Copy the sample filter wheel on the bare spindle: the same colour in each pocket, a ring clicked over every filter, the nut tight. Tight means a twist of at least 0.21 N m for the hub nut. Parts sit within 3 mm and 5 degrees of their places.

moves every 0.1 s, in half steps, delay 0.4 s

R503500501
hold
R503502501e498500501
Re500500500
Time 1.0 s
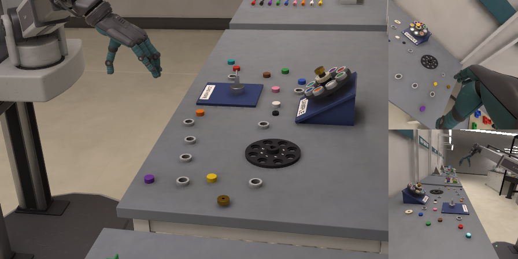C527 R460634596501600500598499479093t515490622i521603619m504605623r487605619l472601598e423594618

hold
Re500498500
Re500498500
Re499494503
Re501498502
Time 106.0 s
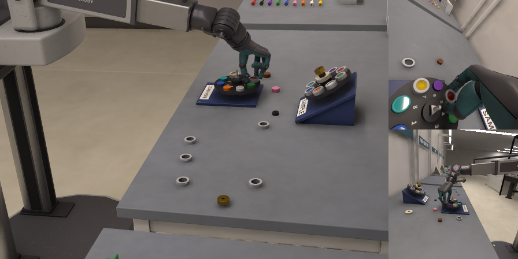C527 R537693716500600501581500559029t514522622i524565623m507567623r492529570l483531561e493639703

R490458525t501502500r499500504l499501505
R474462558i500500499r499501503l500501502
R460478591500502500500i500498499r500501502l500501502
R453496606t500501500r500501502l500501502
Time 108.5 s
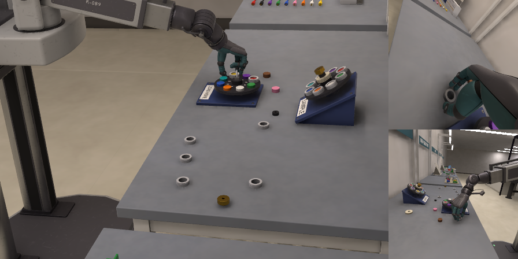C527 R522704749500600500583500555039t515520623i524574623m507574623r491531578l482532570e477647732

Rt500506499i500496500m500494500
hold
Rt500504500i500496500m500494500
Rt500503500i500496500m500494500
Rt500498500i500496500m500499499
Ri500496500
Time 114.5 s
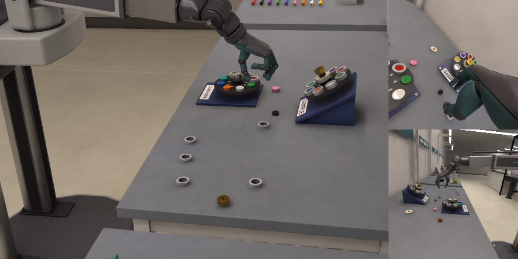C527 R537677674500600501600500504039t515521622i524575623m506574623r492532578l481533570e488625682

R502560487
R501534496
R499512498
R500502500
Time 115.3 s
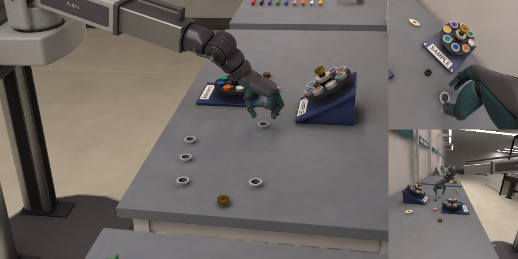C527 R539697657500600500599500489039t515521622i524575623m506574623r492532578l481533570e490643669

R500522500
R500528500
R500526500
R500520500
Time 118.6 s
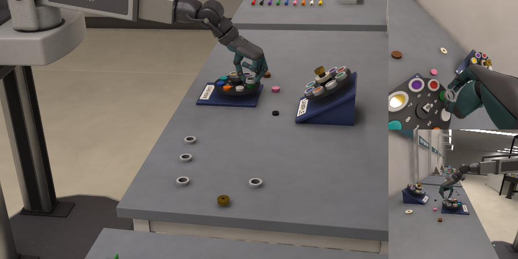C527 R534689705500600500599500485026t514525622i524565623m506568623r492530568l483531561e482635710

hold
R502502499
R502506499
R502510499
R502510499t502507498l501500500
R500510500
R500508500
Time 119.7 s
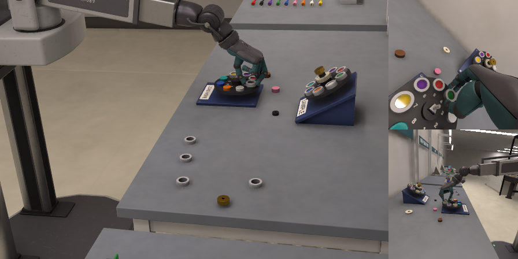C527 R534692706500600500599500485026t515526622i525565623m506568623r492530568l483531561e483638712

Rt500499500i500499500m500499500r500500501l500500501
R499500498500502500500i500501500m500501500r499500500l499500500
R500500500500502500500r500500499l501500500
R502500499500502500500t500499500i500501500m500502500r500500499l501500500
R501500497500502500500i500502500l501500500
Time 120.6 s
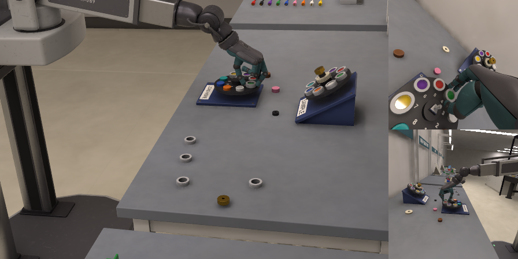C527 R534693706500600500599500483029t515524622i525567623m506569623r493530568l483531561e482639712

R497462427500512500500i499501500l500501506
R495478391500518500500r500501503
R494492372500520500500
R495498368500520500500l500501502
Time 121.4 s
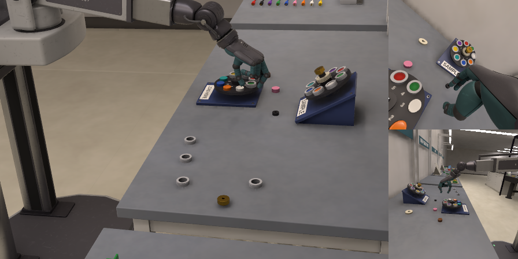C527 R533685681500600501595500469039t515521622i524574624m506574623r492531578l482532570e482632698

R492500367498522501500
R495500368498522501500
R495500368498522501500
R493502369497522499500
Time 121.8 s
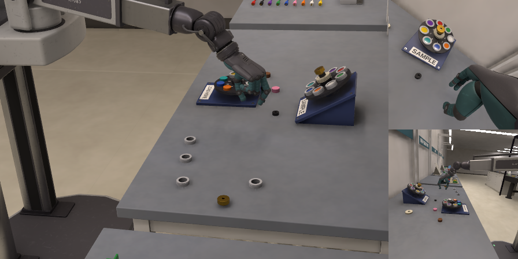C527 R531685654500600501589500454039t515521622i524574624m506574623r492531578l482532570e483632678

R493502369497522499500
R495500368498522501500
R495502368498522501500
R495510374498520501500
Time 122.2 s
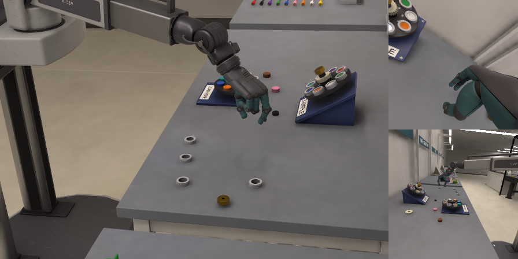C527 R530685626500600501581501441039t515521622i524574624m506574623r492531578l482532570e485632656

R494526389497518499500
R495542410497514499500
R498552441498510501500
R499552468
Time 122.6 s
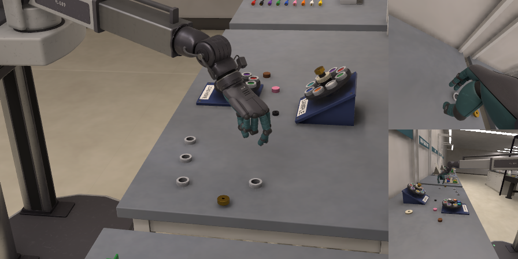C527 R528685598500600501570501429039t515521622i524574624m506574623r492531578l482532570e488633634

R502536489
hold
hold
hold
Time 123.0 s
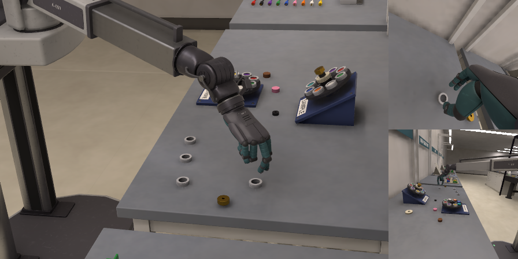C527 R527694581500600501564501423039t515521622i524574624m506574623r492531578l482532570e489640619

R501500502500502500500
hold
R501506502
R499518503
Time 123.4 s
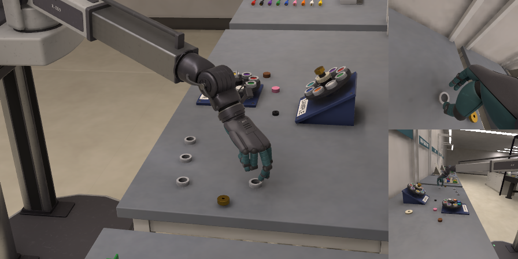C527 R527697580500600500564500423039t515521622i524574624m506574623r492531578l482532570e490644617

R499524503
R499526503
R500522500
R500516500
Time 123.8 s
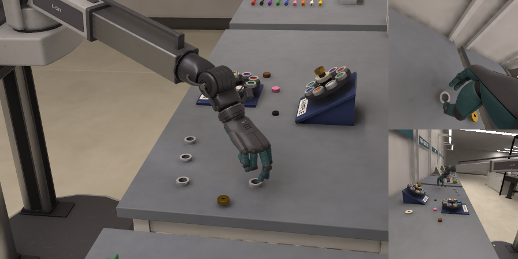C527 R527698581500600500563500422039t515521622i524574624m506574623r492531578l482532570e490644618

R500510500
hold
hold
hold
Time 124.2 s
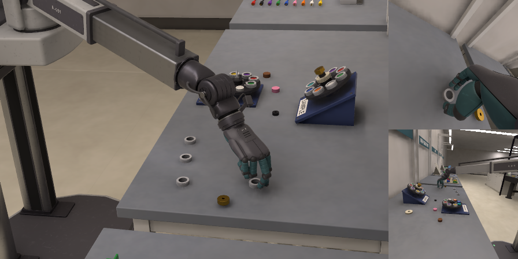C527 R527703581500600500563500422039t515521622i524574624m506574623r492531578l482532570e489649618

hold
R503500501
hold
R501500502
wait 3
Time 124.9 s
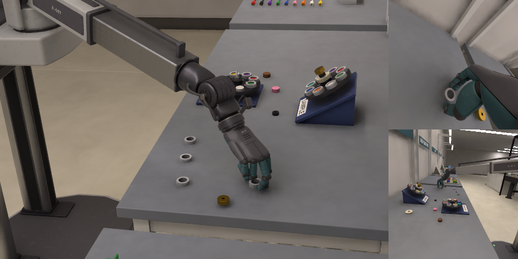C527 R527704581500600500563500422039t515521622i524574624m506574623r492531578l482532570e489650618

Rt500504500i500491500m500496500
Rt500505500i500489500m500495500
Rt500505500i500489499m500495500
Rt500505500i500491499m500495500
Rt500500499i500498500m500495500
Rm500495500
Rm500495500
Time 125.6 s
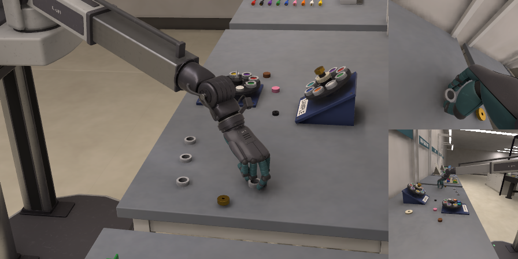C527 R527704581500600500563500422030t515524622i524566623m506570623r492531578l482532570e489650618

Rt501502500i499498500m500499500
Rt501507499i499495499m500498499r500500498l501500499
Rt501509499r500499496l501499496
R501482502m500497498
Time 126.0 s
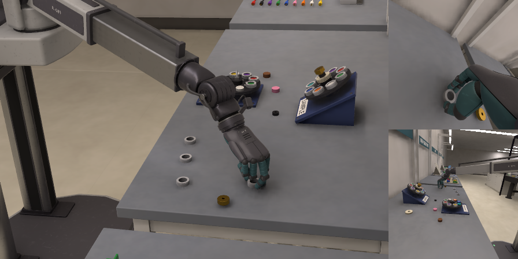C527 R527704581500600500563500422028t515522622i524564623m506565623r492531578l482532570e489650618

R501452502r500499496l501499496
R500426519t500507498i499495499r500499496l501499496
R501416551m500497499r500499496
R501430587r500499496l501500497
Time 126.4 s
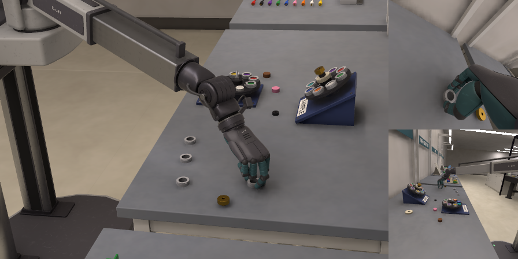C527 R527704581500600500563500422026t515523622i524564623m506564623r492531576l482532568e489650618

R499456611500502500500
R500480625r500500497
R500494630
R501500632
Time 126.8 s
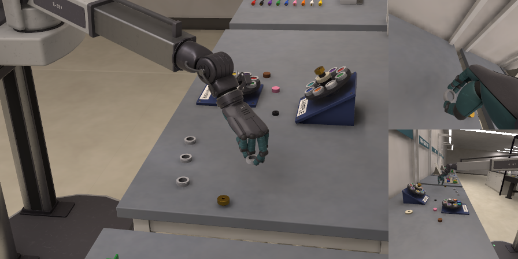C527 R527689588500600500563500422026t514523622i524563623m506564622r492530572l483530563e489638623

R501502632500502500500r500500497
R501502632
R499500632503502501500
R500500630
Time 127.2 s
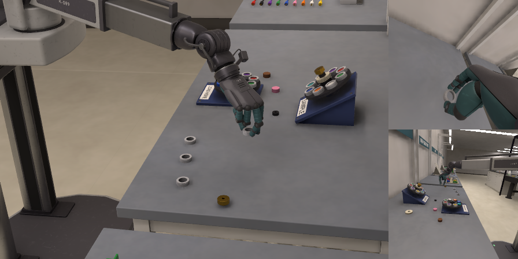C527 R526685614500600499562499422026t514523622i524563623m506564623r492530569l483531562e487633646

R500500630
R500502630501502502500
R500502630
R502502629
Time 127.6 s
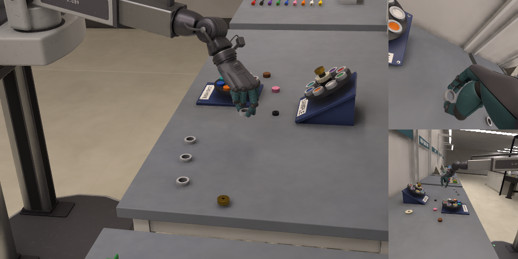C527 R526685642501600499561499421026t514523622i524563623m506564623r492529568l483531561e485633672

R501502627502500499500
R501504621502502499500
R501508610
R501518587
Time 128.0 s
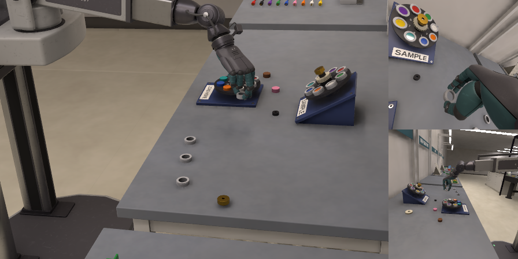C527 R526685670500600499560499420026t514523622i524563623m506564623r492529568l483531561e483632696

R501530557503500501500
R501528532
R500516513
hold
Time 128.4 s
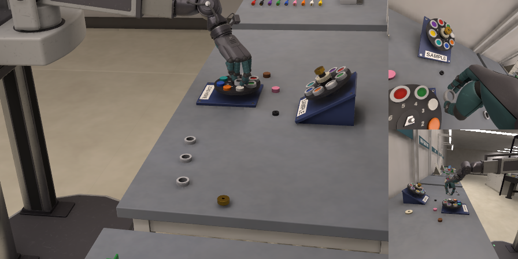C527 R525686695501600499559499419026t514523622i524563623m506564623r492529568l483531561e482633718

hold
hold
hold
R501500497
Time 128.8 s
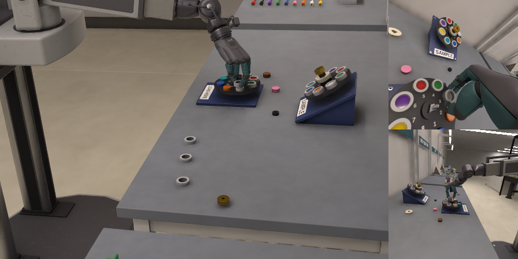C527 R525690701500600500559500419026t514523622i524563623m506564623r492529568l483531561e482636725

R502500495
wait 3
R501502497
R503504497
R503506497
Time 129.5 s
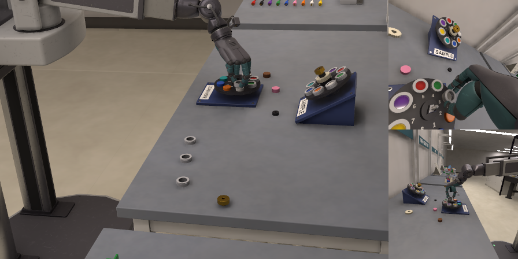C527 R526690701500600500559500419026t514523622i524563623m506564623r492529568l483531561e482636724

R503508497
R501510497
R499512498
hold
hold
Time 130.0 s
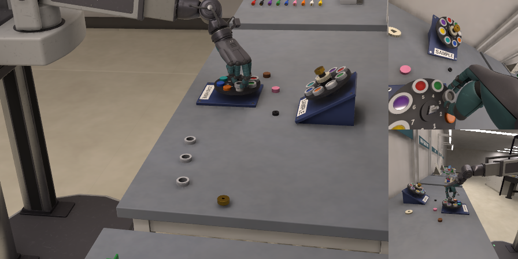C527 R526691700500600500559500419026t514523622i524563623m506564623r492529568l483531561e482637724

R502500499
hold
Rt500506499i500497499m500498499r499500499
Rt500502500i500499500m500499500r500500499l501500500
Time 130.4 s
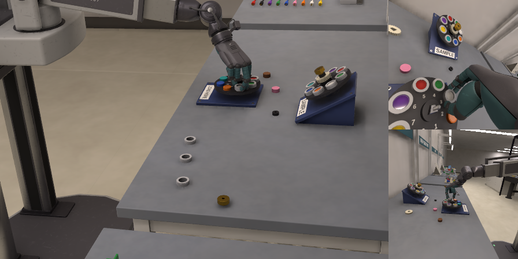C527 R526693700500600500559500419026t514523622i524563623m506564623r492529568l483531561e482639724

R499500498500502500500t500499500i500501500m500501500r501500500l501500500
Rr501500500l500500501
R502500499500502500500t501499500i500501500m500501500l500500501
R502502499500502500500t500499500i500501500m500501500r499500500
R502500499500502500500t500497500i500503500m500503500
R501498497500502500500t500495500i500509500m500507500r499500503l500500502
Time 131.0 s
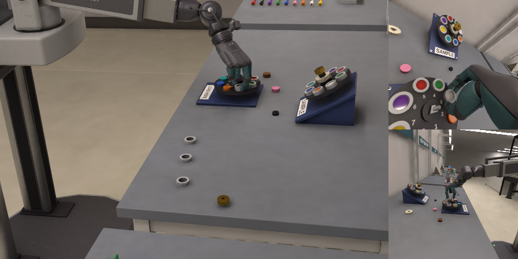C527 R526693700500600500558500419028t514522622i524564623m506565623r493529568l483531561e482638724

R501492496500502500500t501497500i500511500m500507500
R495476487500504500500t501500500i500506499r499501503l500500502
R489460470500506500500t501502500r499501503l500500502
R476462434500512500500t500503500m500501500r500501503l500501502
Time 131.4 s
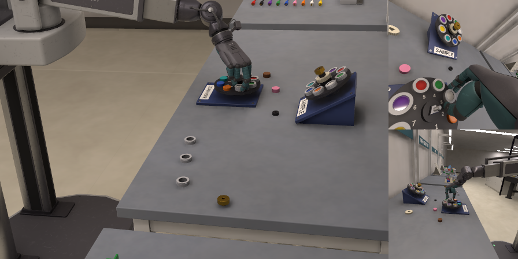C527 R526693700500600500557500418031t514521622i524566623m506567623r492529569l483531561e483639724

R464478400500516500500t500502500r500501503l500501502
R459492385501518502500r500501503l500501502
R457498380500520500500r500501503l500501506
R454500378500522500500
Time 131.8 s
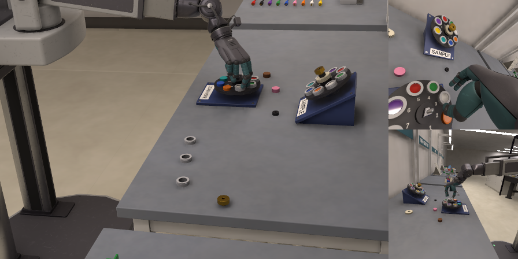C527 R525688697500600500555500416041t515519622i524575623m506574623r492530573l482530564e482635722

R454500378498522501500
R457500380498520501500
R457500380498520501500
R455502380498522501500
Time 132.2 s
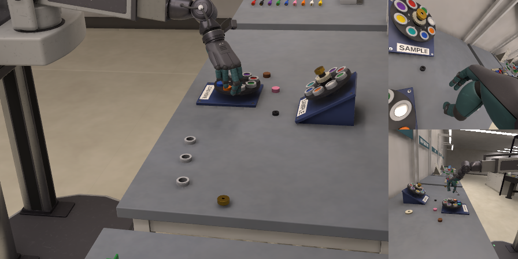C527 R516685675500600501544500410039t515520622i524574623m506574623r492531577l482532567e477632706

R455502380498522501500
R457502380498520501500
R456500378498520501500
R457500380498520501500
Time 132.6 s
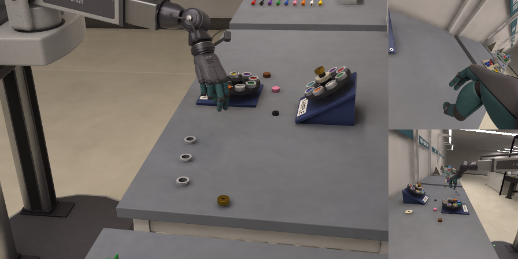C527 R507685650501600501530501405039t515521622i524574623m506574623r492532578l482532570e473632686

R457502381498520501500
R457506381498522501500
R459512385498520501500
R464528400498518501500
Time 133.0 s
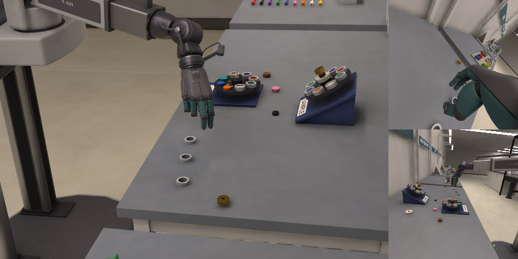C527 R497685624501600501515501401039t515521622i524574623m506574623r492532578l482532570e469632666

R472542421498514501500
R482552449498510501500
R490550472
R496532489
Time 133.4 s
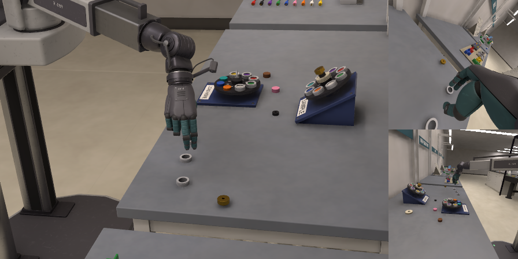C527 R488686600501600501500501400039t515521622i524574623m506574623r492532578l482532570e466633645

R501512496
hold
R503500501
hold
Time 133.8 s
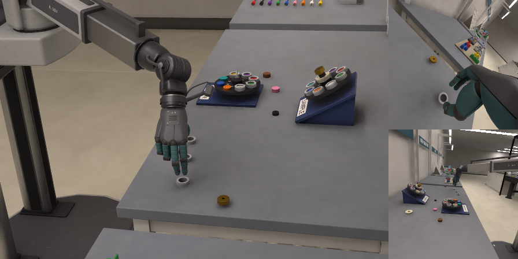C527 R483695587500600500493500400039t515521622i524574623m506574623r492532578l482532570e465642634

hold
R501500502
hold
R503500501
hold
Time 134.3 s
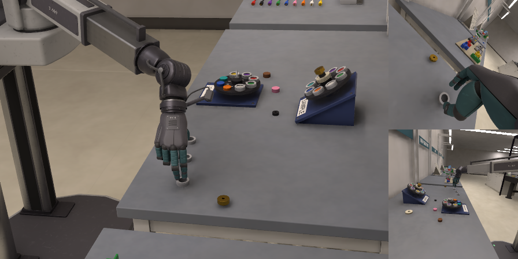C527 R483697587500600500493500400039t515521622i524574623m506574623r492532578l482532570e465643633

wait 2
R501510504
R499522504
R499528504
R501526502
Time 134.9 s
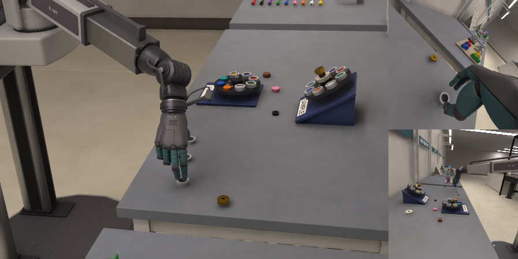C527 R483697587500600500493500400039t515521622i524574623m506574623r492532578l482532570e465643634

R503520501
R503514501
hold
hold
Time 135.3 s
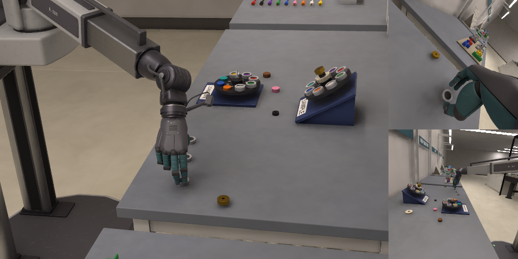C527 R483701588500600500493500400039t515521622i524574623m506574623r492532578l482532570e465646634

hold
Rt500503500i500498500m500496500
Rt500505500i500497500m500495500
Rm500495500
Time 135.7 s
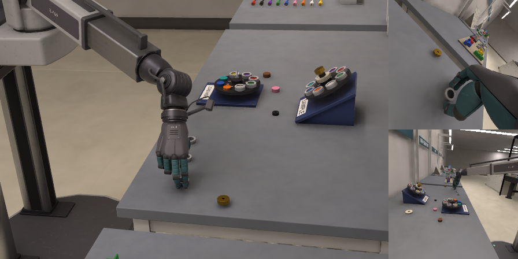C527 R483704588500600500493500400039t515521622i524574623m506574623r492532578l482532570e465649634

Rt500504500i500497500m500495500
Rt500504500m500495500
Rt500504500i500498500m500495500
Rt500499500i500498501m500500499
Rm500501499
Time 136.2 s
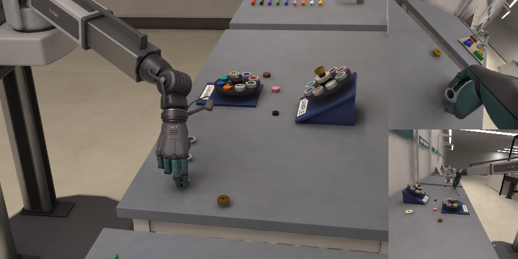C527 R483704588500600500493500400031t515525622i524572623m506569623r492532578l482532570e465649634

Ri500496500
Ri500493499
Ri500491499
Rt501506499i499496500m500499500r500499499l500500499
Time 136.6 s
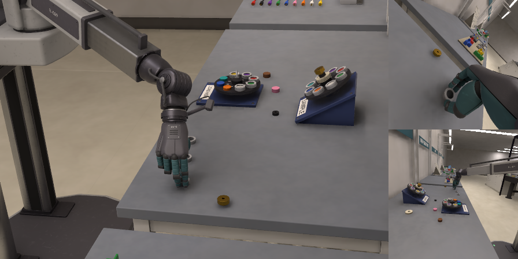C527 R483704588500600500493500400029t515525622i524569623m506568623r492532578l482532570e465649634

Rt501509498m500498499r500499496l501500497
Rl501499496
R502484499t501508498r500499496l501499496
R502454499i500496499r500499496l501499497
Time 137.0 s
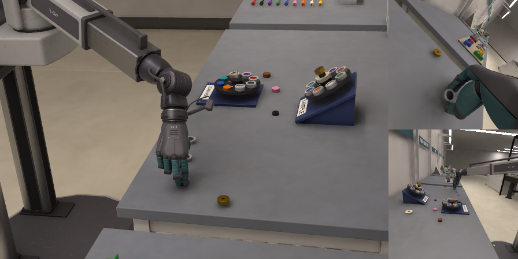C527 R483704588500600500493500400029t515523622i525564623m506568623r492532578l482532570e465649634

R506426517501502502500m500498500r500499496l501500497
R516414550i499495499r500499496
R526428584r500499496l501500498
R531458610500502500500r500500496
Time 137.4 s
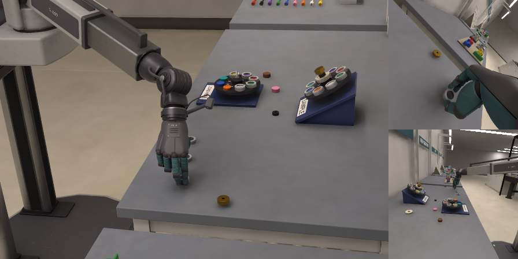C527 R483701588500600500493500400027t515525622i524566623m506567622r492531574l483531566e465648634

R535484621
R539496626500502500500
R539500626
R538502629503504501500
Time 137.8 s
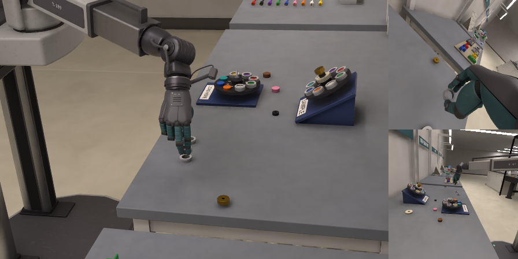C527 R486686600500600500492500400026t515526622i524567623m506567622r492529570l483531562e467634643

R538502629
R539502626502502499500
R539502626502502499500
R537502627503502501500
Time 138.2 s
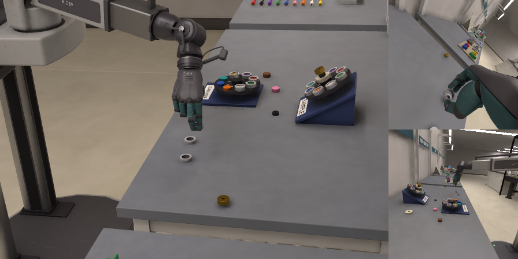C527 R494684627500600499490499400026t515526622i524567623m506567622r492530569l483530562e472632666

R537502627503504501500
R539502626
R540502628502502499500
R538504624502502499500
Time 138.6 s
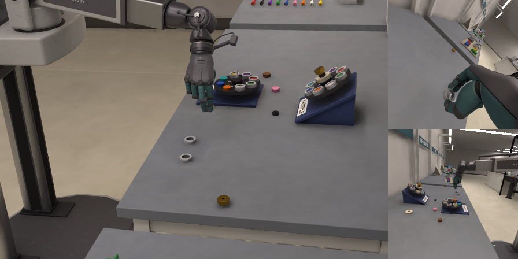C527 R502684654500600499488499401026t515526622i524567623m506567622r492530569l483530562e478632689

R536506617503502501500
R532510607503502501500
R527518586
R519530559
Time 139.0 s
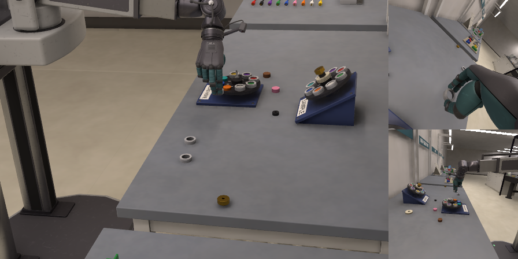C527 R509684680500600499486499401026t515526622i524567623m506567622r492530569l483530562e484632711

R512530532
R505516513t500505499i500495499
hold
Rr499500500l500501501
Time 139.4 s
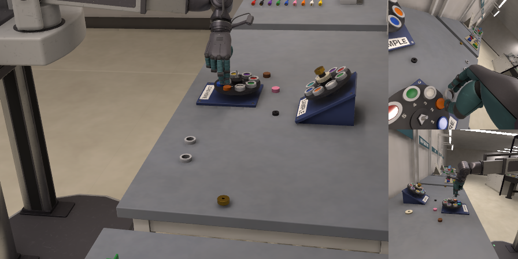C527 R515687701500600499485499401026t515526622i524567623m506567622r492530569l483530562e491634730

Rt501505499i499496499l500501502
hold
hold
R501502496500502500500
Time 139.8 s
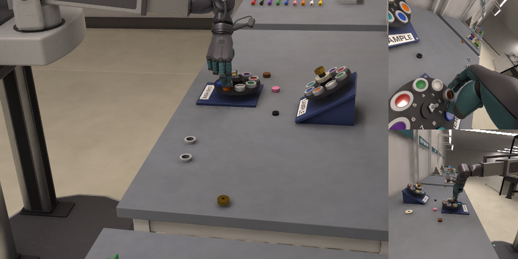C527 R516690704500600500485500401026t515525622i524566623m506567622r492530569l483531562e492636733

hold
hold
hold
hold
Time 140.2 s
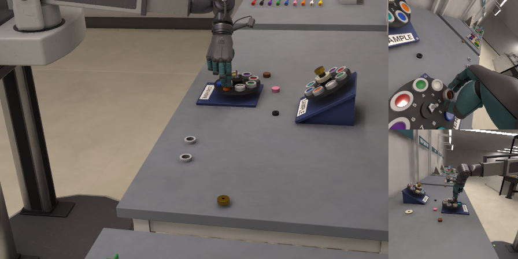C527 R516690704500600500485500401027t515525622i524566623m506567622r492530570l482531563e492636733

R501502496
R501506496
R499510498
R500510500
R502510499
R501506497
hold
